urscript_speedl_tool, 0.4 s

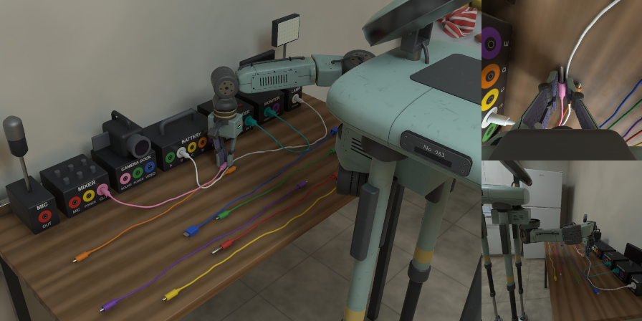R -41 882 1334, 0 100 0, 90 0 -43, 13. Base. Camera 905, 0 55 83, 100 0 0

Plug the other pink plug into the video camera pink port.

speedl(in_tool([-0.009, 0.029, -0.032, 0.00, 0.00, 0.00]), a=5)
rq_move(255)
set_base([0.000, 0.000, 0.000])
